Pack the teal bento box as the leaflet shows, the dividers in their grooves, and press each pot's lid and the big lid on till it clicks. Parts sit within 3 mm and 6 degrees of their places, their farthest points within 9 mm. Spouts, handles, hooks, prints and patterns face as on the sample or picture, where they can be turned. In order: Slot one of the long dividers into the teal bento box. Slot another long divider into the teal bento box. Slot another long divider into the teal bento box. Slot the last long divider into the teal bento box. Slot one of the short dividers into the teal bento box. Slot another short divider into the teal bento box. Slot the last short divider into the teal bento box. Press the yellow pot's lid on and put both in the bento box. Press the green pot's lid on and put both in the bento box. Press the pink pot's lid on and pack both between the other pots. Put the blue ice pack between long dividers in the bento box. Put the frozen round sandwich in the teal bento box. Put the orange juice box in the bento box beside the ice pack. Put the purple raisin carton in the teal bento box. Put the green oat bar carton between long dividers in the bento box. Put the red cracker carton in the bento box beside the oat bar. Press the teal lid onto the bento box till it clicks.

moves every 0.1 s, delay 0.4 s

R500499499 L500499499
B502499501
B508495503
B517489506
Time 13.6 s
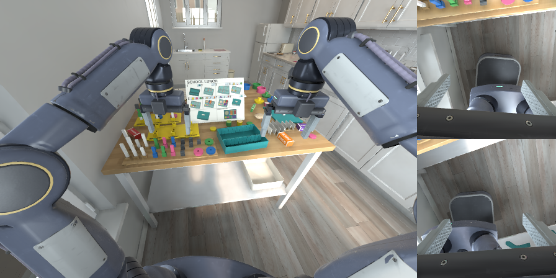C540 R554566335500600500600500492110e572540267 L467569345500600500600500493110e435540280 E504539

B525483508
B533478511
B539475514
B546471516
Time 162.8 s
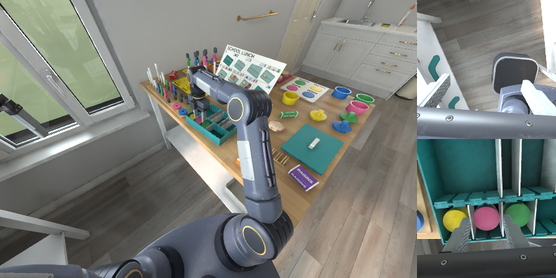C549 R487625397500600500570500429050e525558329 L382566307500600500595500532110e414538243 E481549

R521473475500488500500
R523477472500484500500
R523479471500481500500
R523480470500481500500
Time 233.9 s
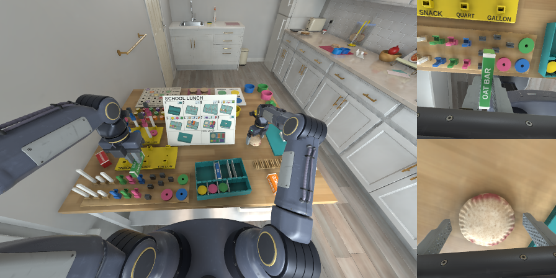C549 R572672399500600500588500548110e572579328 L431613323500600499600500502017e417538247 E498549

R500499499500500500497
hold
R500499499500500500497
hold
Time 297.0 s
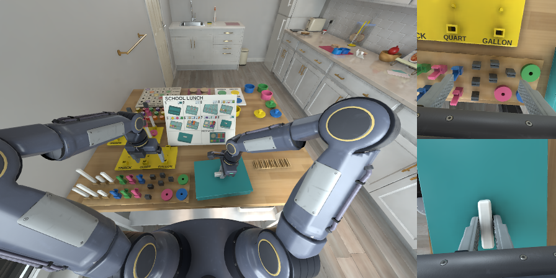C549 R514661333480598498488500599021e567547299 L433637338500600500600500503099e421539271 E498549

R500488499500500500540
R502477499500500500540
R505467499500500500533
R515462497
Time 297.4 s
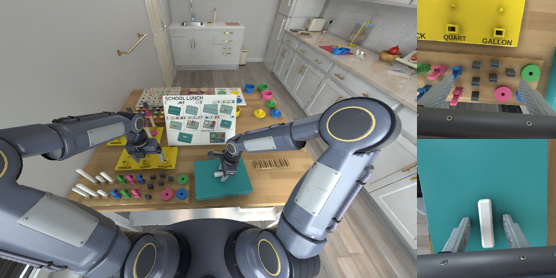C549 R514660333480598498488500599050e567546299 L433637338500600500600500503099e421539272 E498549

R527462495
R538466493
R543472492
R542479493
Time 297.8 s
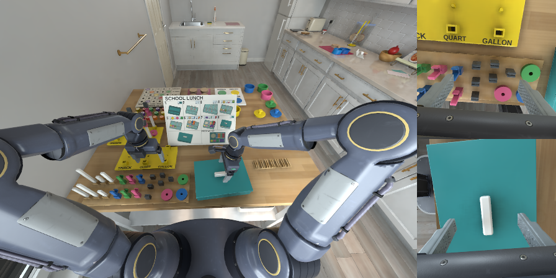C549 R516649333480598498488500599102e570543293 L433637338500600500600500503099e421539272 E498549

R537484494
R527489495
R516493496
R507497498
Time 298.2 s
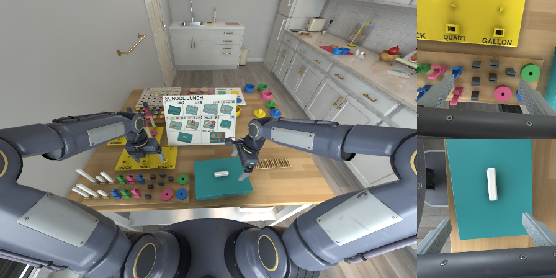C549 R529637331480598498488499599110e576539275 L433637338500600500600500503099e421539272 E498549

hold
hold
hold
hold
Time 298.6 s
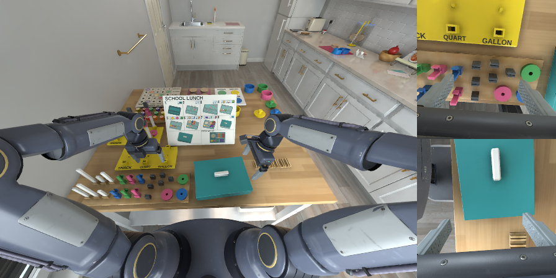C549 R541632329480598498488500599110e578538266 L433637338500600500600500503099e421539272 E498549

hold
hold
hold
hold
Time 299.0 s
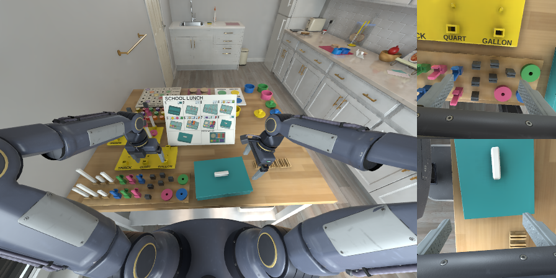C549 R542632329480598498488500599110e578538265 L433637338500600500600500503099e421539272 E498549

hold
hold
hold
hold
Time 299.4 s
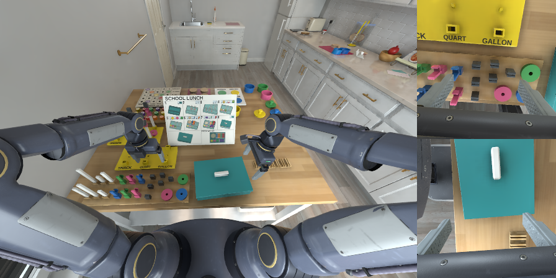C549 R542632329481598498488500599110e578538266 L433637338500600500600500503099e421539272 E498549

done
